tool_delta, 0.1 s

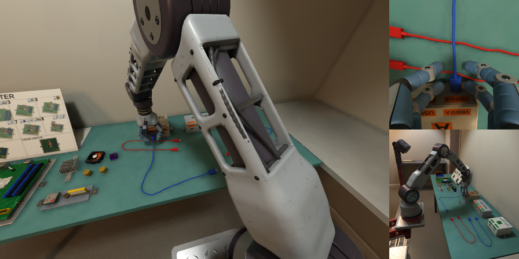R -214 465 495, 1 100 1, -98 1 -20, 32, tips 19 -24 147, 18 24 146, -18 24 147, -18 -25 146. Base. Head -13 40. Camera 514, 0 64 77, 100 0 0

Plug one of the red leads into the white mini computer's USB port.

R518469480498498501499t500501500i500500500m500500500r500500500 B500500500 E501499
